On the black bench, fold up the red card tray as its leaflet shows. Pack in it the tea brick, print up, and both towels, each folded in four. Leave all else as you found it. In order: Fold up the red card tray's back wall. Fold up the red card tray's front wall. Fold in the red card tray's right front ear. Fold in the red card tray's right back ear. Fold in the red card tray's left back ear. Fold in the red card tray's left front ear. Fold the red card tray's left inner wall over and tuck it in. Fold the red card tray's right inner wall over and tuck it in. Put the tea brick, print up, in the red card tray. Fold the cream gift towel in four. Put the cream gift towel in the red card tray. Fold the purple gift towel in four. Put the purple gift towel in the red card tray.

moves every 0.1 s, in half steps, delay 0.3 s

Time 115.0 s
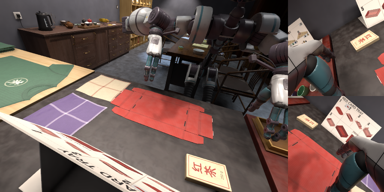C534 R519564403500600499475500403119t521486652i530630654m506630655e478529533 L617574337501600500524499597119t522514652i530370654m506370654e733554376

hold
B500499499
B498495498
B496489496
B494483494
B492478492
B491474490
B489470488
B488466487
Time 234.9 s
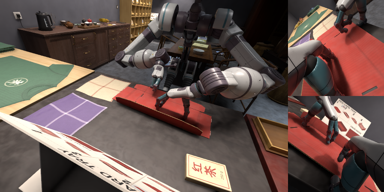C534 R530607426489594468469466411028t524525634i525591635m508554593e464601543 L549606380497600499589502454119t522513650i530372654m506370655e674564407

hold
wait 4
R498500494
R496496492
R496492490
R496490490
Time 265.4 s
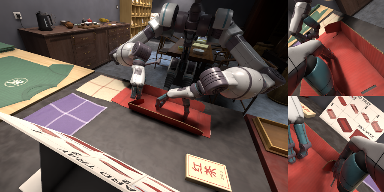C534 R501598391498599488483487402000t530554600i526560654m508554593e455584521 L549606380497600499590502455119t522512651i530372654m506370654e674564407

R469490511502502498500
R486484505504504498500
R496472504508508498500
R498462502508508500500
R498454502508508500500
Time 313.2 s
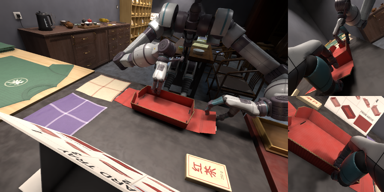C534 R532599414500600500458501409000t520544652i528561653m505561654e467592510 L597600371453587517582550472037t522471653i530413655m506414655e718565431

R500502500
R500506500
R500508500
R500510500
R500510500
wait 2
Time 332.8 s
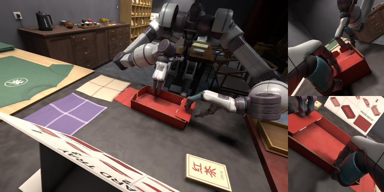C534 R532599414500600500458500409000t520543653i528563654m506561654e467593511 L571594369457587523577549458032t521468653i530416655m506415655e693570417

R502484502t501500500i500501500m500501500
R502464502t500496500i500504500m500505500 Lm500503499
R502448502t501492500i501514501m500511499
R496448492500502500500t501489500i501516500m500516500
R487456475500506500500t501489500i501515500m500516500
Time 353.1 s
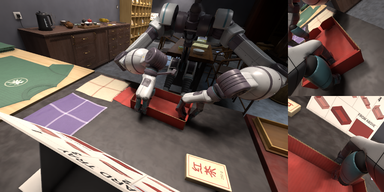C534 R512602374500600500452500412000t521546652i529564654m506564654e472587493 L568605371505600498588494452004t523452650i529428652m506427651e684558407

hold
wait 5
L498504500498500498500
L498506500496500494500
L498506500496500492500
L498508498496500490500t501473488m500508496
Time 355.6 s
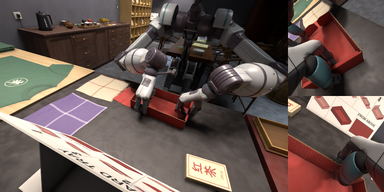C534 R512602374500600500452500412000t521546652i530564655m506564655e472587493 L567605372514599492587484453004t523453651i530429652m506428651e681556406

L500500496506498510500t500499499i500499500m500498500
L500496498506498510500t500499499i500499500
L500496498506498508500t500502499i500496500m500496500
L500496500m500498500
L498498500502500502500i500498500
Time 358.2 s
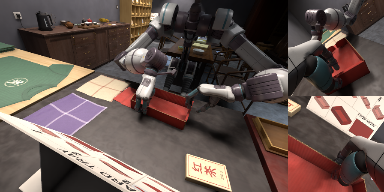C534 R512602374500600500452500412000t521546652i530563654m506564654e472586494 L572590370472595515583532455024t522464653i530420654m506420654e694561413

hold
hold
hold
L498504500
L498510500
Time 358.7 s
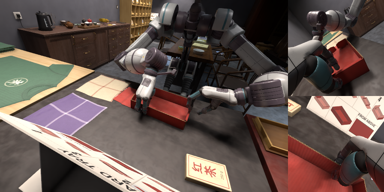C534 R512602374500600500452500412000t521546652i530563654m506564654e472586493 L573591369470594516583534455025t522465653i530419655m506420654e694563414

L500516498
L500518498
L500516498
L500518500
L500522498m500500501
R502512500 L500522498502500498500
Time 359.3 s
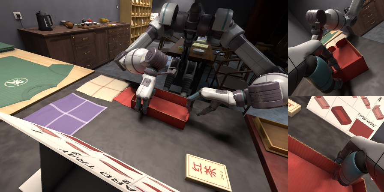C534 R512602374500600500452500412000t521546652i530563654m506564654e472586493 L573593369469594516582534455025t522465653i530419655m506419654e694564414

L500522498m500500502
L500524498
hold
L500524498m500501503
L498526498
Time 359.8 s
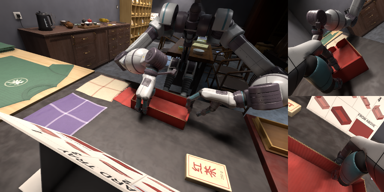C534 R512602374500600500452500412000t522546652i530563654m506564654e472586494 L573593369468593516582536455025t522465653i530419655m506418653e694565415

Lm500502503
hold
L500526498
R502514498
Rt504516495
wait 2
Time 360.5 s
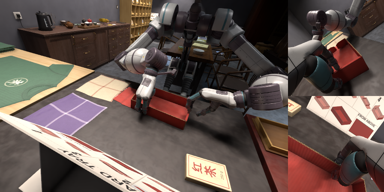C534 R512602374500600499452500412000t522546652i530563654m506564654e472587494 L573593369467593516582536455025t522465653i530419655m506419654e694565415

R502508498t502508498i500495498m500497499 L498506498t500504500i500496500m500497502
R502504498t500500499i500499500m500499500 L498484500t500506500i500494500m500494502
Rt500499500i500501500m500501500 L496466500500496494500m500493501
R502502500 L498454502500492496500m500496499
R500488500t501500500i500502500m500502500 L498466506500484494500
R500470500m500502500 L496484510498476492500m500500499
R500446498t500496500i500505500m500505500 L493494514498470492500e537480512
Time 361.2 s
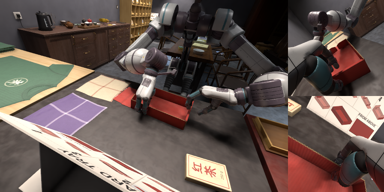C534 R512602374500600500452500412001t521543652i530564655m506565654e472587493 L572588369470594516584534458037t521470653i530413655m506413656e695562414

R502432500500498502500t500491500i500512500m500512500 L493496518498470494500e541480514
R500436500498494502500t500488501i500515500m500514500 L491496524500470494500
R498454504498490502500t500487501i500515500m500514500 L487498527500470494500
R492470510496484500500t500490500i500511500m500510500 L485496529498470492500
R485474519492476502500t500495500 L482498531498470492500
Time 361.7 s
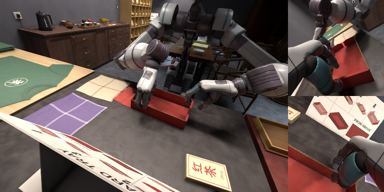C534 R512590374499600499454499411021t521535653i530576655m506577654e471582490 L571585372474596508594527478037t521471653i530413655m506413655e702558416

R479482529492472502500t500499500 L482498533498470492500
R474482537492472502500t500501500e451492560 L482500537500470494500
R470484543492472500500t500502500 L482498537498470494500
R466488546492472500500t500502500 L482500535498470492500
R464492550492472500500 L482498533498472492500
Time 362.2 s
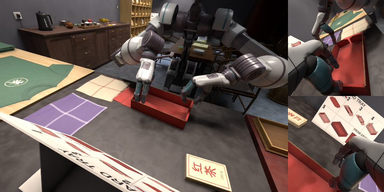C534 R508584379498600494472493404040t521527653i530587655m506587654e463580498 L567585380480598501598520504037t521471653i530413655m506413655e707554417

R462492550492474502500 L482500533500472492500
R466494550492474502500 L482502531500470492500
R470496547492472500500 L483502527500470492500e479500487
R472500543492472498500 L485500525500470494500e477504489
R472502541492472496500 L485500525500470494500
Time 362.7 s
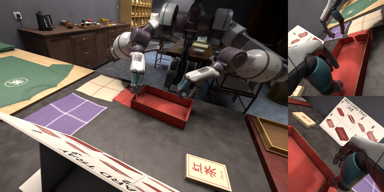C534 R500581391499599486495486401038t522529653i530587655m506587654e452577517 L563585388487599497595513529037t521471653i530413655m506413655e705554416

R476504541492472496500 L485502525502470494500
R476504543492472494500 L485504525502470494500
R476504543490472494500 L485504525502470494500
R476506545490474494500 L485504527502470494500
R478508545492474494500 L485506525504470494500
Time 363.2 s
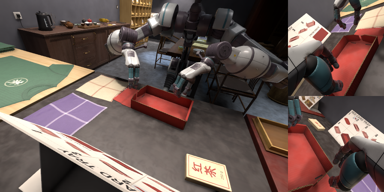C534 R494581401505598479519478404038t522529653i530587655m506587654e444573536 L559585394493600495584509553037t521471653i530413655m506413655e698557413

R478508543492472494500 L485508525504470494500
R478508541492472494500e485472559 L485508523504470494500
R478510541492472494500 L487510519502470494500
R478508539492472494500 L489512515502470494500e451512486
R480510537490472494500 L491514514502472494500
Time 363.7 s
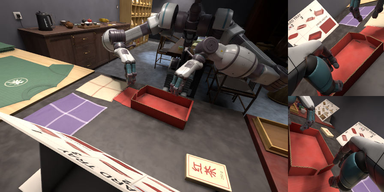C534 R489582412514595473540470413038t522529653i530587655m506587654e440568553 L556586400497600497567504574037t521471653i530413655m506413655e687562410

R480512533492474496500 L496516508502474494500
R480512531492474496500 L498522504502478494500
R481512527492472494500 L500540502502486496500
R481516525492472494500 L500556500
R483528521492472492500 L500558500
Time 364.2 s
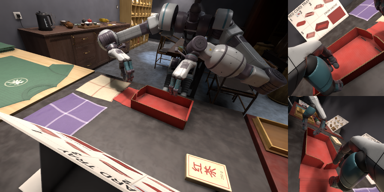C534 R484584421524592470557462427038t522529653i530587655m506587654e439566563 L554590403501600499548500588037t521471653i530413655m506413655e677566408

R483538517494472492500 L502546500e512512511
R485546515496474492500 L502526500
R485546511496476494500
R490544510498482494500e513524485
R494532506498486496500e507514486
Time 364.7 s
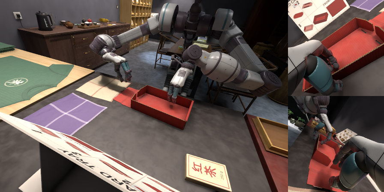C534 R480590426537588471569453445038t522529653i530587655m506587654e443573563 L554601403502600500546499589037t521471653i530413655m506413655e678570411

R496516504e502506492
R500506500e502504496
hold
hold
hold
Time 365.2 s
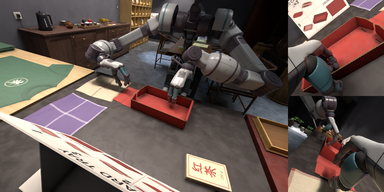C534 R479597428542587473573450453038t522529653i530587655m506587654e445577561 L554601403502600500546499589037t521471653i530413655m506413655e678570411

hold
hold
L500498500
hold
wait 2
Lt500499500i500502500m500503499
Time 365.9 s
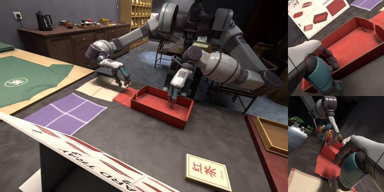C534 R479597428542587473573450453038t522529653i530587655m506587654e445577561 L554601403502600500546499589037t521471653i530413655m506413655e678570411

Lt500496500i500505500m500506499
Lm500505500
Lt500497500i500505500m500504500
Lt500497500i500505500m500504500
Lt500497500i500505500m500505500
Lt500497500i500505500m500505500
Lt500497500i500505500m500505500
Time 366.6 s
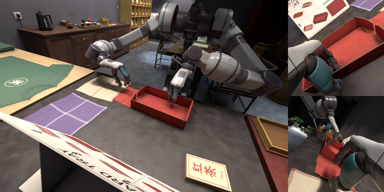C534 R479597428542587473573450453038t522529653i530587655m506587654e445577561 L554601403502600500546499589026t522466653i530420655m506419654e678570411

Lt500497500i500505500m500505500
Lt499496500i500505500m500505500
Lt499496500i500505500m500505500
Lt500496500i500506500m500505500
Lt500496500i500506500m500505500
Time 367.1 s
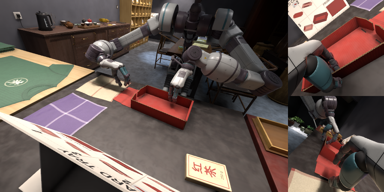C534 R479597428542587473573450453038t522529653i530587655m506587654e445577561 L554601403502600500546499589014t522462653i530428655m506427654e678570411

Lt500496500m500505500
Lt500496500
Lt500495500
Lt501493498i499506498m500502499
L500500500t502485495i499512495m500505497
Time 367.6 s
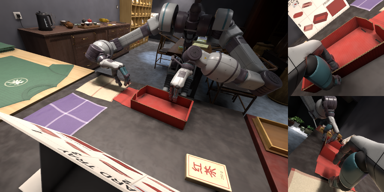C534 R479597428542587473573450453038t522529653i530587655m506587654e445577561 L554601403502600500546499589001t521457653i530435655m506435655e678570411

Lt502478492i499516493m501508496
Lt502479492m501507496
Lt502478492i499516494m501508497
hold
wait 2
R502502500 L500494500
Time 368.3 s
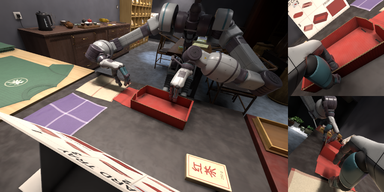C534 R479597428542587473573450453038t522529653i530587655m506587654e445577561 L554601403502600500546499589000t521454653i529437655m506436654e678570411

R502504500 L500488500
R504506500 L500478500
R506506500 L500474500
R508506498 L498472498
R508506498 L498472498
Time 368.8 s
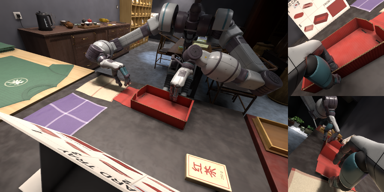C534 R479598428542587473573450453038t522529653i530587655m506587654e445577561 L554599403502600500546499589000t521455653i529437655m506436655e678569411

R506506498 L498474498
R506506500 L500476498
R504504500 L500482500
R504502500 L500486500
hold
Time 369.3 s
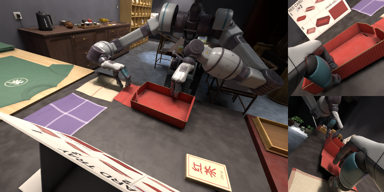C534 R481599427542587473573450453038t522529653i530587655m506587654e446578561 L554592403502600500546499589000t521454653i529437655m506436655e676567409

hold
hold
R506500496
R510500494
R514500493
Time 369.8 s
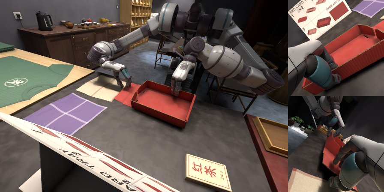C534 R482600427542587473573450453038t522529653i530587655m506587654e446578561 L554591403502600500546499589000t521454653i529437655m506436655e675567408

R514500493
R516500493
R514500493
R510500494 L500504500
L500512500
